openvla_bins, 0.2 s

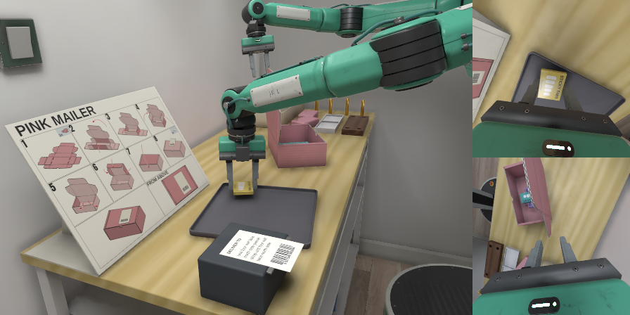R 86 -297 1268, 12 99 9, -99 12 -1, 36. L 17 67 912, 3 94 35, 100 -3 1, 49. Base. Camera 407, -4 -94 -34

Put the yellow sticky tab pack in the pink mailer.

128 128 128 128 128 128 84 139 104 124 127 118 124 108 128 128 128
